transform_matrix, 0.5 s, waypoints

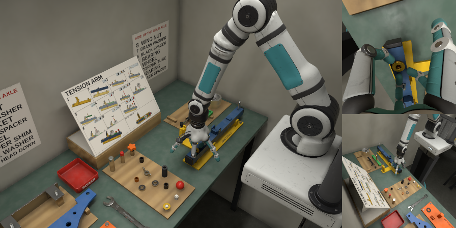R 444 26 64, -1 -2 -100, 40 -92 2, 39, tips 0 -28 132, 99 -33 140, 16 21 132, -16 23 132, -100 -32 139. Base. Camera -17 802 953, 49 -62 -61, -78 -63 2
matrix: 0.915 0.403 -0.008 0.444 0.403 -0.915 -0.025 0.026 -0.018 0.019 -1.000 0.064; gripper: 0.039; thumb: 0.000 -0.028 0.132; index: 0.099 -0.033 0.140; middle: 0.016 0.021 0.132; ring: -0.016 0.023 0.132; little: -0.100 -0.032 0.139
base: 0.000 0.000 0.000

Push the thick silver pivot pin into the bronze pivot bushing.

matrix: 0.915 0.403 -0.008 0.459 0.403 -0.915 -0.025 0.044 -0.018 0.019 -1.000 0.091; gripper: 0.043; thumb: 0.000 -0.030 0.132; index: 0.112 -0.036 0.130; middle: 0.018 0.024 0.132; ring: -0.017 0.024 0.132; little: -0.112 -0.036 0.130
